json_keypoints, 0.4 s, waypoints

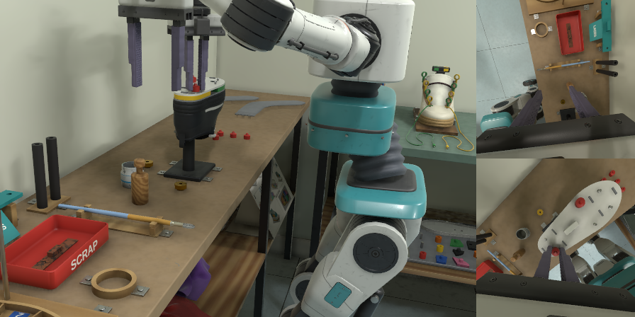R 413 90 237, 0 0 -100, -76 -65 0, 19. L 392 362 291, 0 0 -100, 100 -1 0, 70. Base. Camera -19 1282 485, 24 -91 -32, -96 -27 4
{"right": {"points": [412.4, 89.3, 356.8, 427.6, 102.3, 236.9, 397.7, 76.7, 236.8]}, "left": {"points": [392.2, 362.4, 411.3, 437.2, 361.7, 291.3, 347.4, 362.7, 291.3]}, "base": [0.0, 0.0, 0.000]}

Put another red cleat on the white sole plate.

{"right": {"points": [412.1, 89.1, 356.4, 439.1, 93.8, 236.5, 385.5, 84.5, 236.3]}, "left": {"points": [392.8, 362.1, 411.6, 437.6, 361.9, 291.6, 347.8, 362.1, 291.7]}, "base": [-0.6, 0.0, 0.000]}
